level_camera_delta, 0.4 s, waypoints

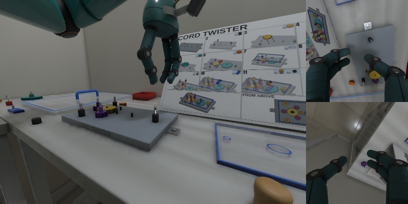R 540 -44 145, -3 100 1, -99 -3 -10, 40, tips 0 -29 145, 12 28 146, -12 28 146. L 18 -5 260, 0 100 2, -69 2 -73, 29, tips 0 24 146, 12 -23 147, -12 -22 147. Base. Head 28 12. Camera 102, 0 21 98, 100 0 0

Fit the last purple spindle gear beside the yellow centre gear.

R477566579504434502495t500503500i500497500m500497500 L500500500500500500499t500500500i500500500m500500500 B500499500 E498500
